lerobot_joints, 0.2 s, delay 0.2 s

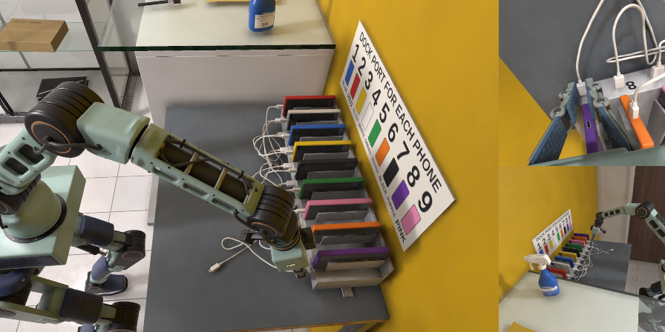R joints 15 40 -7 73 14 49 -27, 680 -202 50, 34 -1 -94, 2 100 0, 15. Torso joints 266. Base. Camera 503 -477 802, 9 61 -79, 99 -10 4
{"j1.pos": 15.4, "j2.pos": 39.8, "j3.pos": -7.1, "j4.pos": 73.2, "j5.pos": 14.1, "j6.pos": 49.3, "j7.pos": -26.6, "grip.pos": 11, "t1.pos": 266.5, "forward.pos": 0.0, "left.pos": 0.0, "turn_left.pos": 0.0}

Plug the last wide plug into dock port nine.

{"j1.pos": 15.5, "j2.pos": 39.7, "j3.pos": -6.8, "j4.pos": 73.6, "j5.pos": 14.5, "j6.pos": 47.8, "j7.pos": -26.9, "grip.pos": 0, "t1.pos": 266.4, "forward.pos": 0.0, "left.pos": 0.0, "turn_left.pos": 0.0}
